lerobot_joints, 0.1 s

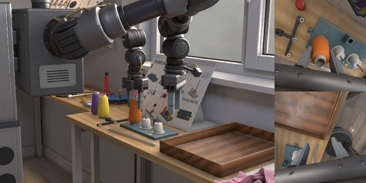R joints 118 36 -125 127 -63 8 -132, 432 -259 167, 0 0 -100, -79 -62 0, 60. L joints 102 12 -116 107 -64 5 27, 473 99 100, 0 0 -100, 39 -92 0, 45. Torso joints 691. Base. Camera -324 -1345 482, 48 86 -19, 87 -49 1
{"right_j1.pos": 118.3, "right_j2.pos": 35.9, "right_j3.pos": -124.8, "right_j4.pos": 127.1, "right_j5.pos": -62.9, "right_j6.pos": 7.9, "right_j7.pos": -131.7, "right_grip.pos": 54, "left_j1.pos": 102.5, "left_j2.pos": 11.7, "left_j3.pos": -116.2, "left_j4.pos": 107.2, "left_j5.pos": -64.1, "left_j6.pos": 4.9, "left_j7.pos": 26.5, "left_grip.pos": 41, "t1.pos": 690.5, "forward.pos": 0.0, "left.pos": 0.0, "turn_left.pos": 0.0}

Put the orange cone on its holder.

{"right_j1.pos": 118.3, "right_j2.pos": 35.9, "right_j3.pos": -124.8, "right_j4.pos": 127.1, "right_j5.pos": -62.9, "right_j6.pos": 7.9, "right_j7.pos": -131.8, "right_grip.pos": 54, "left_j1.pos": 102.4, "left_j2.pos": 11.6, "left_j3.pos": -116.2, "left_j4.pos": 107.1, "left_j5.pos": -64.1, "left_j6.pos": 4.8, "left_j7.pos": 26.5, "left_grip.pos": 56, "t1.pos": 690.4, "forward.pos": 0.1, "left.pos": 0.0, "turn_left.pos": 0.0}
